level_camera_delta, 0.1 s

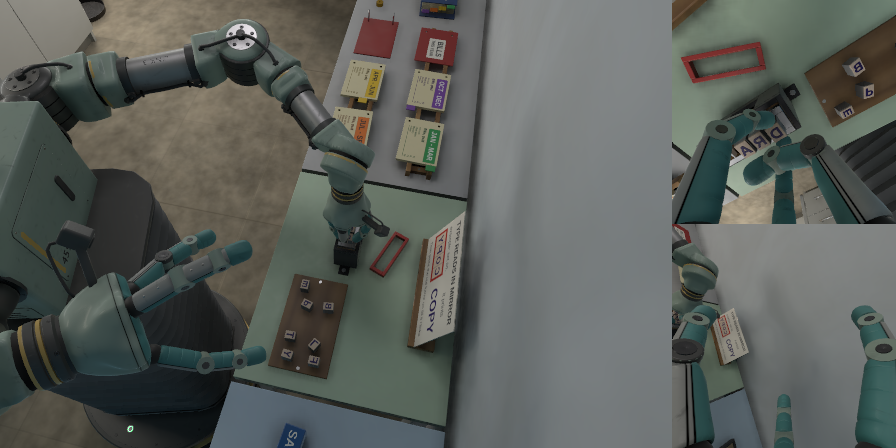R -107 431 187, 86 20 48, 52 -32 -79, 142, tips 0 -82 147, 71 41 147, -71 41 147. L 22 855 471, 1 99 -10, -25 -10 -96, 29, tips 0 -28 102, 17 -10 146, -17 -10 147. Camera 959, 0 86 51, 100 0 0

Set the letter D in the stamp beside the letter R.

R500500500500500500500 L500500500500500500516t500500500i512493499m488493499
